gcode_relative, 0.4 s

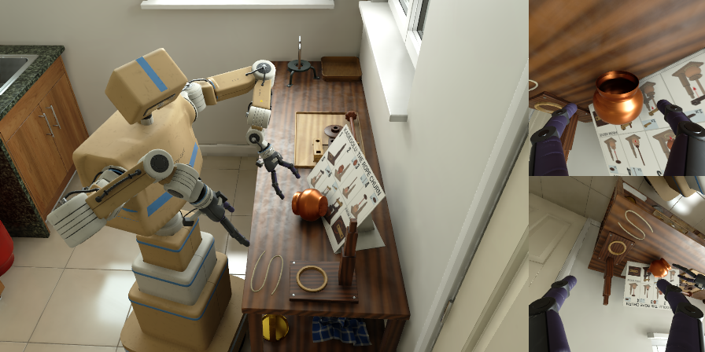R 399 -222 384, 42 33 -85, -62 78 0, 115, tips 0 -66 146, 0 65 147. L 415 249 125, 60 -13 -79, 20 98 0, 114, tips 0 65 146, 0 -66 147. Base. Camera 748 -976 1273, -25 71 -65, 95 31 -3

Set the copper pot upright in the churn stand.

T1 G91 G1 X0.3 Y0.1 Z-0.1
T2 G91 G1 X25.5 Y-4.2 Z-42.2
